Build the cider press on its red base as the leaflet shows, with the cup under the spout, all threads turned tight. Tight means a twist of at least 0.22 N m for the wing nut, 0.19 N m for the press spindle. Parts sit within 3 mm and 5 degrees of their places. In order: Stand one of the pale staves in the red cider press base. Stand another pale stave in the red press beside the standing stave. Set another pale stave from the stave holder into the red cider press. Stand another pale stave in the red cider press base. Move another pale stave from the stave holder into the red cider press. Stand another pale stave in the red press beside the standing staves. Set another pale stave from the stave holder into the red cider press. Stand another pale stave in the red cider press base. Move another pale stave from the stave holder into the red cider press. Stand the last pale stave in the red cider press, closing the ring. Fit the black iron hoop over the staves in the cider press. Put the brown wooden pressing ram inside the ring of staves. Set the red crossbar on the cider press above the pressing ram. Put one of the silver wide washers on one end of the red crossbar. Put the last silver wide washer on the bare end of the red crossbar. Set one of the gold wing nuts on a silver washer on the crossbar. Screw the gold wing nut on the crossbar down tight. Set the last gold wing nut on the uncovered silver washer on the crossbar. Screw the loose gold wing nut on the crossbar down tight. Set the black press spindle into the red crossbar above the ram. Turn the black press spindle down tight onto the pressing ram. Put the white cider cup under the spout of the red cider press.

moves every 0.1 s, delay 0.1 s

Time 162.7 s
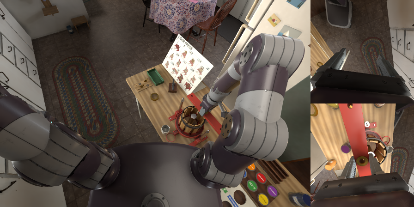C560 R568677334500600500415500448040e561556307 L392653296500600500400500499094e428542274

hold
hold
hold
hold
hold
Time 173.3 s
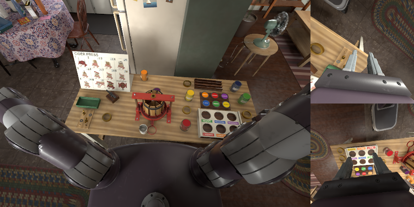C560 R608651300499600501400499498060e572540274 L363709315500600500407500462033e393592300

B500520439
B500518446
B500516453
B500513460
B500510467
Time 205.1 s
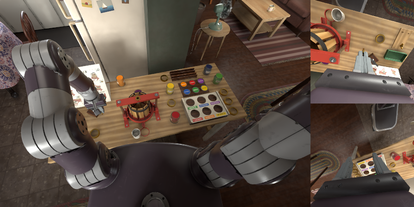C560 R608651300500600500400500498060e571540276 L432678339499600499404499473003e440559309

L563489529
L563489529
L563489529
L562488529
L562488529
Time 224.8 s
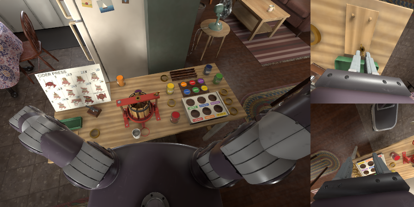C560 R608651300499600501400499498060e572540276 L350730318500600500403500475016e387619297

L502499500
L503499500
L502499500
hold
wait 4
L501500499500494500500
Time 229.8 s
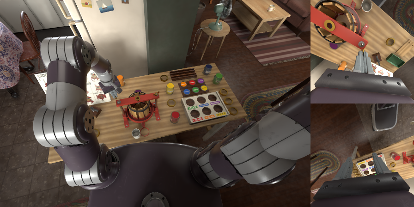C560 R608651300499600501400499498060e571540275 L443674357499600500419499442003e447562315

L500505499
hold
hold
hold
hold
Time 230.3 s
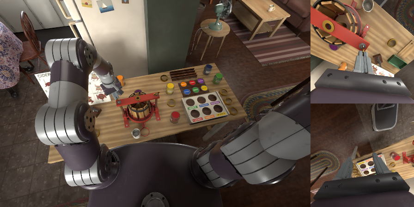C560 R608651300499600501400499498060e571540276 L443675358500600500418500442003e447563316

hold
L499499499
L498499499
hold
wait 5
L502501495500500499500
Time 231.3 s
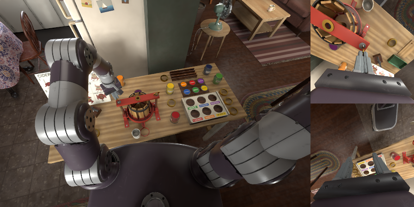C560 R608651300499600501400499498060e571540275 L443675358500600500418500442003e447563316

L506503492
L507505491
L505505493
hold
L500501498
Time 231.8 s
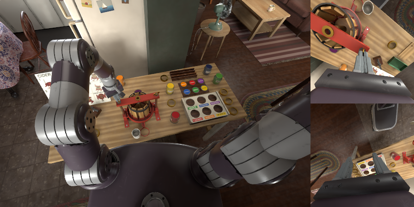C560 R608651300499600501400499498060e571540276 L445678355500600500418500442003e448564316

L500502499
L500503499
L500504499
L500504499500503500500
L500503499500519499500
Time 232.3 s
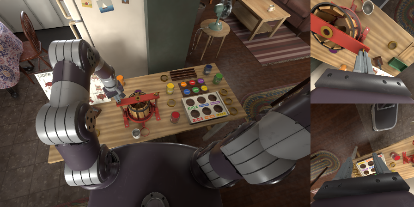C560 R608651300499600501400499498060e571540276 L445680355500600500418500443003e448565317

L500501499500537499500
L500499499500546500500
L500499499500548500500
L500499499500548500500
L500499499500545500500
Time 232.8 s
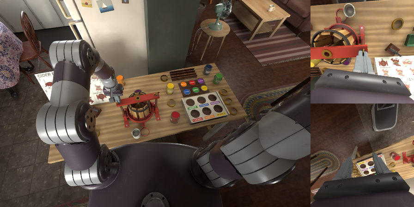C560 R608651300499600501400499498060e571540275 L445680355501600500401501517003e448565317

L500499499500529500500
hold
L500499499501502500500
hold
L500499499500500500500
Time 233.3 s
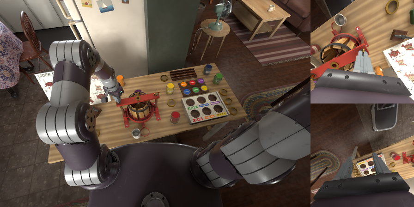C560 R608651300499600501400499498060e571540275 L445680355500600500409500541003e448565317

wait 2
L500499499500500500540
L500499499500500500540
L499499499500500500540
L499500498500500500520
hold
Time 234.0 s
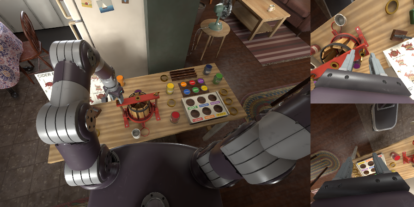C560 R608651300499600501400499498060e571540275 L445680355500600500409500542056e448565317

hold
L497499497500499500500
L484499489500495500500
L471500482501490500500
L467500489501488499500
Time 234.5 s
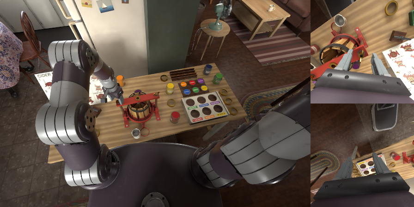C560 R608651300499600500400499498060e571540275 L441680352500600500407500537056e444564315

L471500502500488500500
L482500519499487500500
L494500531500487501500
L508500531500487501500
L518499523500488500500
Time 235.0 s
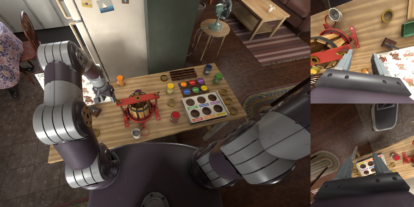C560 R608651300499600501400499498060e572540276 L432680359501600500401501515056e441569320

L524499504501488500500
L525499486501487500500
L518499469501487500500
L508499459500488499500
L495500460499488499500
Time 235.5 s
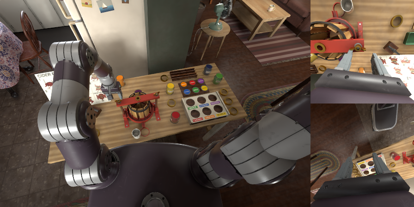C560 R608651299499600500400499498060e571540275 L442680355500600501400500492056e446565315

L483499471499488499500
L475500489499488500500
L473500507500487500500
L479500523500487500500
L489500531500488500500
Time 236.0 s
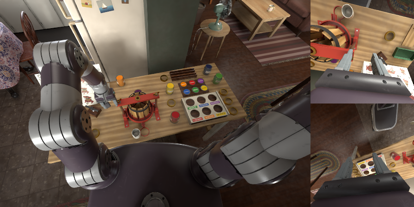C560 R608651300499600501400499498060e571540276 L433680348501600500405501470056e440565315

L505500529500488501500
L519500518500488501500
L528499500501487500500
L530499483501487500500
L525499468500488500500
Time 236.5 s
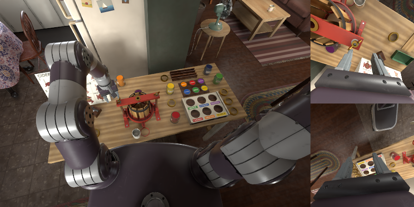C560 R608651300499600500400499498060e572540275 L440681356500600500414500449056e446566317

L515499462500488499500
L499499467500488499500
L484500477500487499500
L473500494499487499500
L469500509499488500500
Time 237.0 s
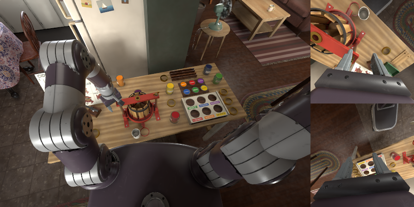C560 R608651300499600501400499498060e571540276 L441681343501600501428501431056e443562312

L476500522500488500500
L488500528500487501500
L507500524500487501500
L523499515500488501500
L534499500501488500500
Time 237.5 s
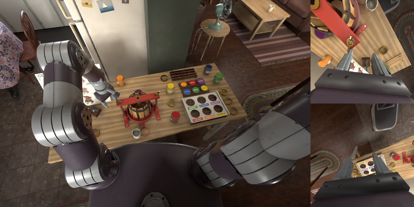C560 R608651300499600501400499498060e572540276 L436681353500600499445500416056e444566317

L538499486501488500500
L530499474500488499500
L516499469500488499500
L496500472500487499500
L480500480500487499500
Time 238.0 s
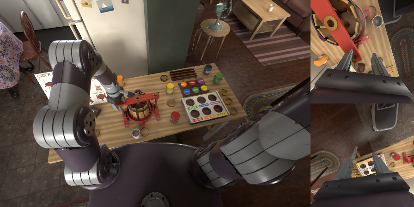C560 R608651300499600500400499498060e571540275 L449681344500600501465501406056e449562312

L469500494499488500500
L466500507499488500500
L476500518500487500500
L492500524500487500500
L513499523500488501500
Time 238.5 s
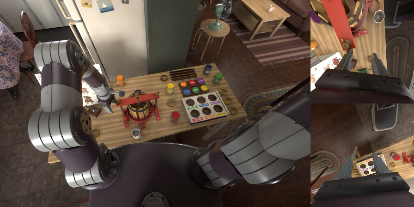C560 R608651300499600501400499498060e572540276 L437681346501600500487500401056e443564314

L529499519500488501500
L538499507501488500500
L539499496501488500500
L526499492
L510499494500497499500
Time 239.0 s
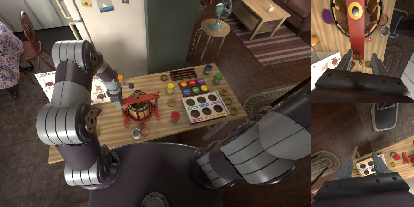C560 R608651300499600500400499498060e571540275 L452681351500600500509500400056e453564315

hold
L498500499500500499500
L497500500
L491499505
L485499509500500500489
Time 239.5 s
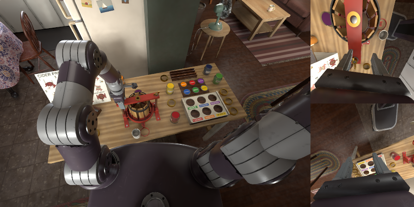C560 R608651300499600501400499498060e571540275 L453681351501600500510500400056e452565316

L481499510
L482500507
L488500504
hold
hold
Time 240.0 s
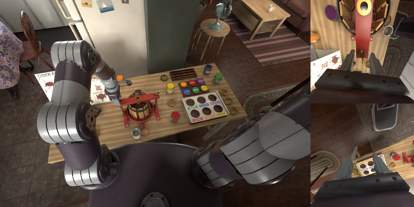C560 R608651300499600501400499498060e572540275 L445681355501600500510500400045e448566318

L500499498500500500460
L500499498500500500460
L499499499500500500460
L499499499501500500488
L499499499501503500500
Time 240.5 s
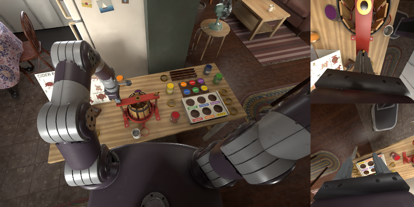C560 R608651300499600501400499498060e571540276 L445681355501600499510499400003e448566318

L499499499500518500500
L499499499500533500500
L499499500500541500500
L499499500501543500500
L499499500501544500500
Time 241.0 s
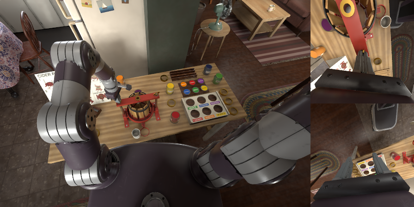C560 R608651300499600501400499498060e571540276 L445681355501600500463500407003e448566318

L499499500500544500500
L499499500500543500500
L499499500501543500500
L499499500501544500500
L500499500501542500500
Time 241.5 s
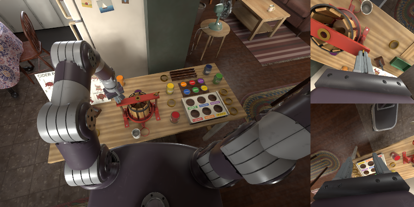C560 R608651300499600501400499498060e571540276 L445681355501600500409501459003e448566318

L499499499500486500500
hold
hold
hold
hold
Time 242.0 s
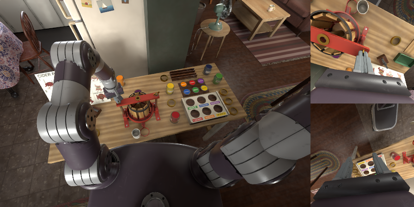C560 R608651300499600501400499498060e571540275 L445681355501600500410501457003e448566317

L499499499500507500500
L499499499500514500500
L499499499500512500500
hold
hold
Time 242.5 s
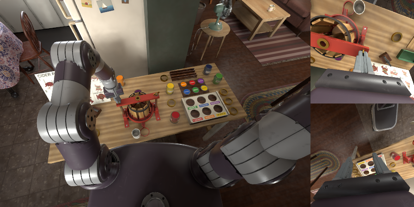C560 R608651300499600501400499498060e571540275 L445681355501600499406500467003e448566318

L499499499500501500517
L499498499500499500500
L500490499
L499480499500499500518
L496469500500498500500
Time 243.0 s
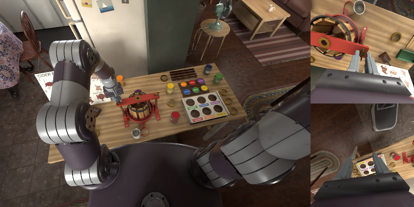C560 R608651300499600500400499498060e571540275 L445678355501600499406500466038e448564316

L489467501500496500500
L472486504500489500500
L454509507500482500500
L443524509500478500500
L439528510500477500500
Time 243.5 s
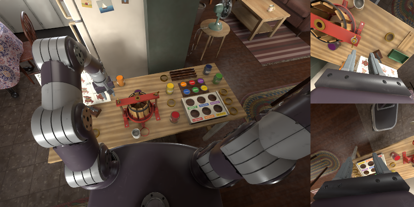C560 R608651300499600501400499498060e571540276 L429674358501600499416501445038e438564316

L439528510500476501500
L440527509500476501500
L441527508501476501500
L442528508501476502500
L448532507501478502500
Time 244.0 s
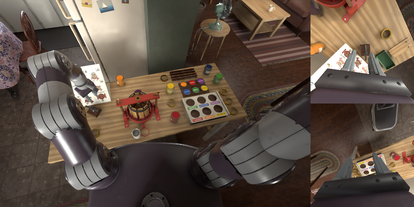C560 R608651300499600501400499498060e571540275 L398688363501600499447500415038e420582321

L457536506501480501500
L471539504501488501500
L484541502
L494543500
L499542499501499501500
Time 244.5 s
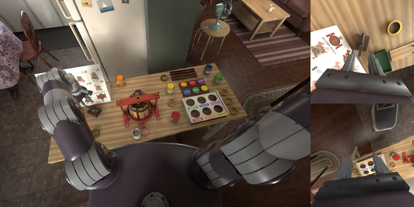C560 R608651300499600501400499498060e572540275 L385709365501600499463500407038e412604323

L500534499
L500525499
L501514499
L501505499
hold
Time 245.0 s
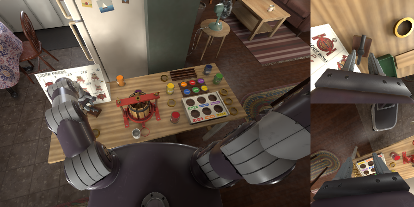C560 R608651300499600501400499498060e572540275 L385720365500600500464500407038e411615324

hold
hold
hold
L501499499
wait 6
L501504501500501500500
L501510503
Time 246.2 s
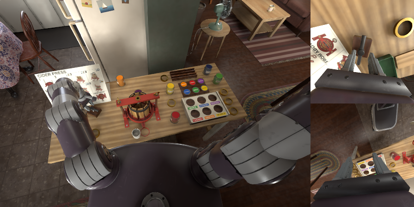C560 R608651300499600501400499498060e572540275 L385721366500600500463500407038e411615324

L500514502500501501500
L500515500
L500513499500500500500
L501511499
L500506499
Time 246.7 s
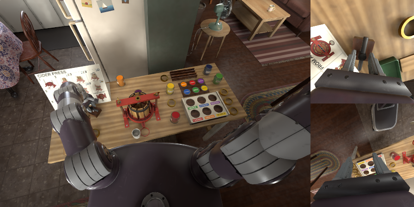C560 R608651300499600501400499498060e572540275 L385728367500600500463500407038e412624324

hold
hold
L500499499500500500462
hold
hold
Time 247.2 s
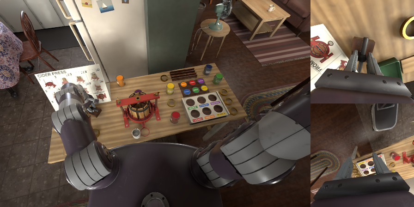C560 R608651300499600501400499498060e572540275 L385729367500600500463500407023e412625324

hold
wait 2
L501488499
L500476499
L500460500
L501448499
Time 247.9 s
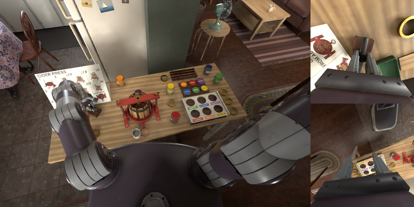C560 R608651300499600500400500498060e572540275 L385721366500600500463500407023e412615324

L500437500
L500432500
L500430499
L502430499
L511433499
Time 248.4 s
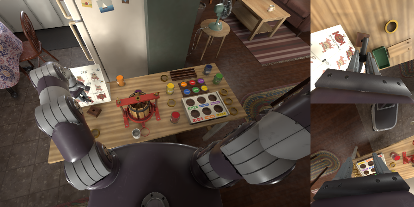C560 R608651300499600500400499498060e572540275 L385687366500600500463500407023e414587321

L524439497
L543456495
L559473493
L567484492
L569487492
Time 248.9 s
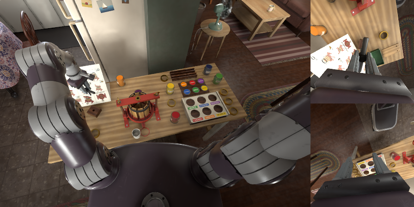C560 R608651300500600500400500498060e571540275 L408668364499600500463500407023e429566316

L569489491
L568489491
L568489491
L569489491
L569489491
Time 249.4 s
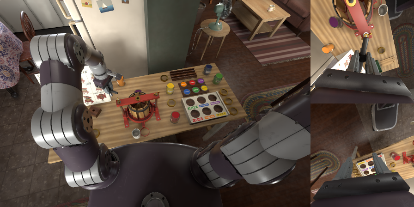C560 R608651300499600500400500498060e571540275 L443663360499600500463499407023e448557312

L567491492501500499500
L560500492
L549510493
L529517495
L512519498
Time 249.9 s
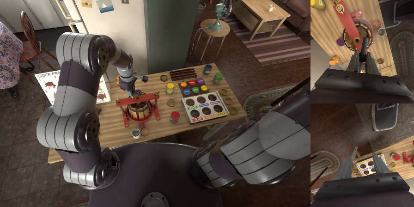C560 R608651300499600501400499498060e571540276 L469665357499600500463500407023e461557311

L502513499
L500505499
hold
hold
hold
